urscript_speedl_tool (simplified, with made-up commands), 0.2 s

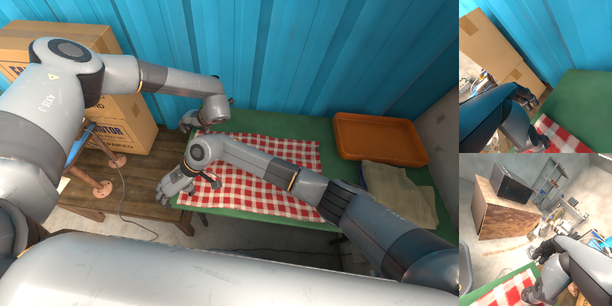R -162 610 210, -6 100 -3, -90 -7 -43, 59, tips 17 9 124, 27 84 125, 6 85 125, -16 85 121. L -127 609 490, -5 100 4, 86 6 -51, 60, tips 17 -8 123, 27 -85 124, 6 -85 124, -16 -85 121. Base. Head 8 58. Camera 638, 0 85 53, 100 0 0

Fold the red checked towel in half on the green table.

right: speedl(in_tool([-0.002, -0.009, 0.036, 0.00, 0.00, 0.00]), a=5)
right: rq_move(97)
right: set_thumb([0.000, 0.000, 0.000])
right: set_index([0.000, 0.000, 0.000])
right: set_middle([0.000, 0.000, 0.000])
right: set_ring([0.000, 0.000, 0.000])
left: speedl(in_tool([0.001, -0.009, 0.037, 0.00, 0.00, 0.00]), a=5)
left: rq_move(95)
left: set_thumb([0.000, 0.000, 0.000])
left: set_index([0.000, 0.000, 0.000])
left: set_middle([0.000, 0.000, 0.000])
left: set_ring([0.000, 0.000, 0.000])
set_base([0.000, 0.000, 0.00])
set_head([0.00, 0.00])
